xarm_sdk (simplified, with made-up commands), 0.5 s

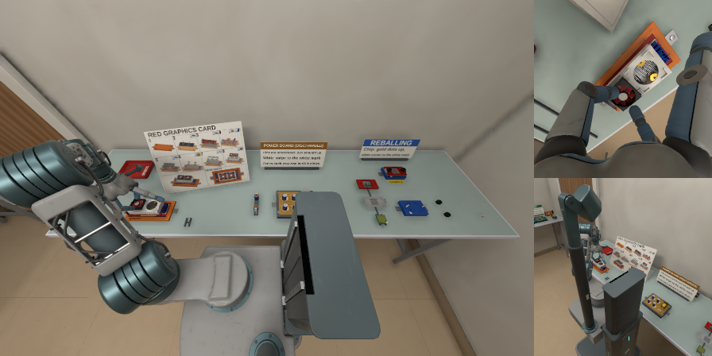R 504 -300 91, 0 0 -100, 1 100 0, 32, tips 0 -22 158, 124 0 138, 0 29 159, -124 0 138. Base. Head -90 52. Camera -60 88 746, 0 -62 -79, -100 0 0
arm.set_servo_cartesian([504.3, -300.0, 91.0, 179.8, 0.3, 179.4])
arm.set_gripper_position(170)
arm.move_thumb(0.0, -22.2, 157.9)
arm.move_index(123.7, 0.0, 138.5)
arm.move_middle(0.0, 29.0, 158.6)
arm.move_ring(-123.7, 0.0, 138.4)
base.move(0.0, 0.0, 0.0)
head.move(-90.0, 52.0)

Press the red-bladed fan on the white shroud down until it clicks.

arm.set_servo_cartesian([503.4, -300.5, 78.2, 179.8, 0.3, 179.4])
arm.set_gripper_position(133)
arm.move_thumb(0.0, -22.9, 157.4)
arm.move_index(124.0, 0.0, 138.7)
arm.move_middle(0.0, 22.0, 157.6)
arm.move_ring(-124.0, 0.0, 138.5)
base.move(0.2, 0.0, 0.0)
